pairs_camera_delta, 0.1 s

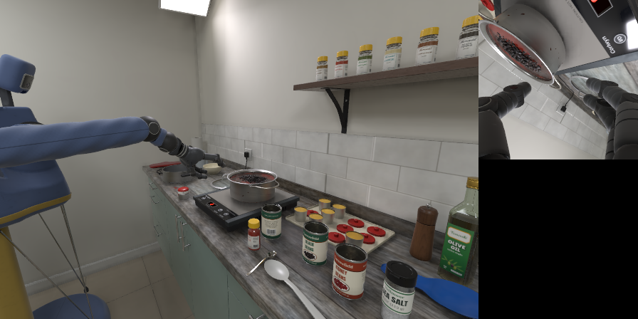R -125 46 1008, 58 43 70, -81 40 43, 88, tips 0 -56 176, 15 55 178, -15 55 178. Base. Camera 468, -3 -98 -22

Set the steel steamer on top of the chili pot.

position x=-40 y=-11 z=+53 rotation rx=-5.4 ry=-10.0 rz=-5.0 grip=+1 thumb thumb_x=+0 thumb_y=+0 thumb_z=+0 index index_x=+0 index_y=+0 index_z=+0 middle middle_x=+0 middle_y=+0 middle_z=+0 | base forward=+0 left=+0 turn_left=+0.0
